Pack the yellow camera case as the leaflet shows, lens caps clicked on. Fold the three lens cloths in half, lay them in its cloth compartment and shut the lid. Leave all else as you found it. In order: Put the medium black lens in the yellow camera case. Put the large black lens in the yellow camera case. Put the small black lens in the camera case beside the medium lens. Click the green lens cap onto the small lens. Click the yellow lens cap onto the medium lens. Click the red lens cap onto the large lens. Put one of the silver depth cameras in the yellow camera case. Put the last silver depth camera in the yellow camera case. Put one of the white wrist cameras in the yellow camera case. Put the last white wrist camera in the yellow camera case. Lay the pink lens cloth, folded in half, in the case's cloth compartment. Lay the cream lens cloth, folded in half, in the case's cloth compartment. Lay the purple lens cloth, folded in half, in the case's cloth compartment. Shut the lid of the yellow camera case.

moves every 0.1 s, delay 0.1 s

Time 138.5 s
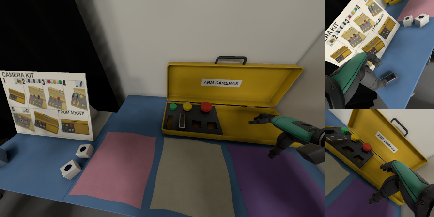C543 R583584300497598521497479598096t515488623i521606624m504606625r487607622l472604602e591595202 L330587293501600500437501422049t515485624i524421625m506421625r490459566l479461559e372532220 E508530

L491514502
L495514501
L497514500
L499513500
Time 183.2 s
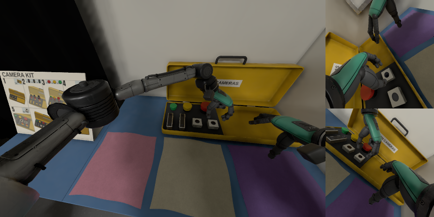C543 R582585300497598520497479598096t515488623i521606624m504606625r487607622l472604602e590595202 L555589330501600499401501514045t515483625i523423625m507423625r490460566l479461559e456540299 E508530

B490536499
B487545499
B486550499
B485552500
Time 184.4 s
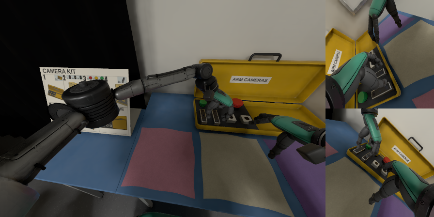C543 R583584300497598520497479598096t515488623i521606624m504606625r487607622l472604602e591595202 L555589330501600499401502514045t515483625i523423625m507423625r490460566l479461559e457541299 E508530

hold
hold
R500495500e503494498 L500495499e501505497
R501487499e506484496 L501486499e504506492
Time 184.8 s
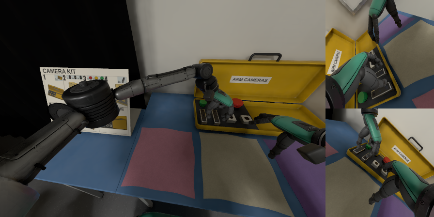C543 R583584300497598520497479598096t515488623i521606624m504606625r487607622l472604602e592595202 L555588330501600500401501514045t515483625i523423625m507423625r490460566l479461559e457541299 E508530

R500478499501500500500e507474494 L501477499501500500500e508500487
R499473499e508470495 L500472498e510494485
R499471499e508469497 L500471498e510490486
R500475500e506472497 L500477499500500500500e509487487
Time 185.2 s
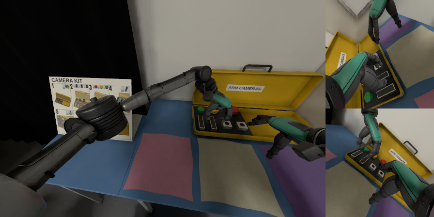C541 R583584304497598521497479598096t515488623i521606624m504606625r487607622l472604602e595596205 L556588334502600501401501514045t515483625i523423625m507423625r490460566l479461559e461550300 E508530

R500478500e504473496 L500479500e509484488
R500480500e503474496 L500480500e509483488
R500479500e503474496 L500479500e510483488
R500480500e503474496 L500481500e510483488
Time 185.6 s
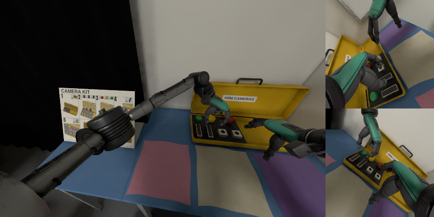C538 R584586309497598521497479598096t515488623i521606624m504606625r487607622l472604602e598596209 L557590339502600501401501514045t515483625i523423625m507423625r490460566l479461559e465555299 E508530

R500482500e504474495 L500482499499500500500e511483487
R500486500e503475493 L500487499e511484487
R500493500499500500500e502480493 L500494500e510491489
Re502490496 Le507498493
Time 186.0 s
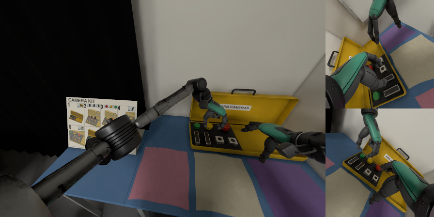C536 R585590313497598521497479598096t515488623i521606624m504606625r487607622l472604602e600595211 L557594343501600499401502514045t515483625i523423625m507423625r490460566l479461559e470559298 E508530

L500501500
R500500501
hold
hold
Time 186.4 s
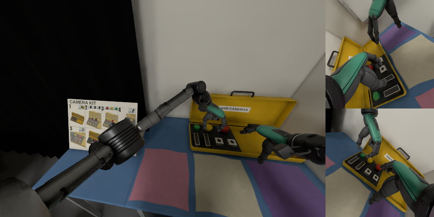C536 R585591313497598520498480598096t515488623i521606624m504606625r487607622l472604602e600594210 L557595344501600500401501514045t515483625i523423625m507423625r490460566l479461559e472560296 E508530

hold
Ri501500500r500489501l500498501
Ri502500500m501500500r500458494l502476507
Rm502500500r502436467l506446496
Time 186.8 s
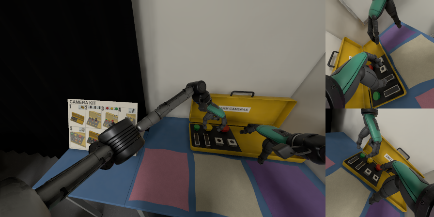C536 R585591314497598520498480598096t515488623i522606624m504606625r487600622l472603603e600594210 L557595344501600500401501514045t515483625i523423625m507423625r490460566l479461559e472560297 E508530

Ri502500500m502500500r503448447l507438468
Rr502475453l504461454
Rl501488464
Rr500500493l500500483
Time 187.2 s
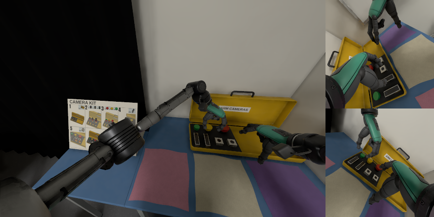C536 R585591313497598520498480598096t515488623i524605624m506606625r490540571l478538570e600594210 L557595344501600500401501514045t515483625i523423625m507423625r490460566l479461559e472560297 E508530

Rr500501497 L500500500
E495509
Rl501500498 E484531
E472554
